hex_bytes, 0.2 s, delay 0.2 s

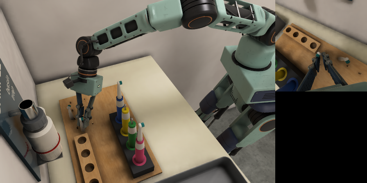R -200 666 502, -16 90 -41, -93 0 36, 12. Base. Camera 721, 0 71 70, 100 0 0

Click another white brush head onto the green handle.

8D770168581C8037F3FFF800800800
